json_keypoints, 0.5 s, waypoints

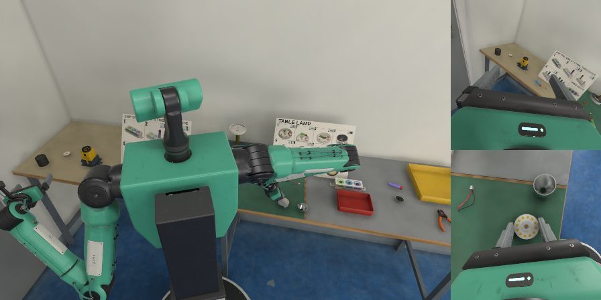R 275 -477 846, -7 -56 -83, -99 10 2, 53. L 293 561 1175, 98 5 -21, 9 -98 19, 110. Base. Camera -617 -19 1945, 77 -14 -62, -19 -98 -2
{"right": {"points": [284.2, -409.9, 945.0, 311.9, -480.5, 845.1, 239.0, -473.4, 846.7]}, "left": {"points": [176.0, 554.8, 1200.8, 299.2, 497.5, 1187.4, 287.1, 624.7, 1163.4]}, "base": [0.0, 0.0, 0.000]}

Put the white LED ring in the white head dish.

{"right": {"points": [284.2, -409.5, 953.2, 306.9, -479.5, 853.3, 243.9, -473.3, 854.7]}, "left": {"points": [176.0, 554.8, 1200.6, 299.2, 497.5, 1187.4, 287.2, 624.7, 1163.3]}}
